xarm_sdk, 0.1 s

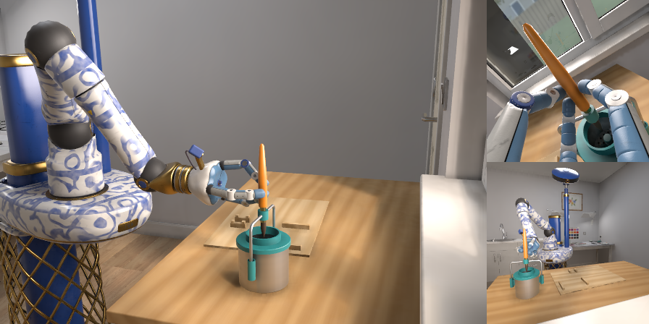R 640 74 192, 94 34 -2, 14 -45 -88, 15, tips 0 -11 146, 21 12 150, -9 7 146. Base. Camera 1257 -633 496, -66 71 -26, 73 68 -2
arm.set_servo_cartesian([639.7, 73.8, 192.2, -91.1, -28.0, -69.8])
arm.set_gripper_position(90)
arm.move_thumb(0.0, -11.1, 145.8)
arm.move_index(20.6, 11.7, 150.2)
arm.move_middle(-9.5, 7.1, 146.2)
base.move(0.0, 0.0, 0.0)

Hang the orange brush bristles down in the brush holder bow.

arm.set_servo_cartesian([639.9, 73.7, 186.4, -90.9, -27.9, -70.0])
arm.set_gripper_position(1)
arm.move_thumb(0.0, -10.8, 145.9)
arm.move_index(14.7, 8.8, 148.2)
arm.move_middle(-6.8, 8.2, 145.5)
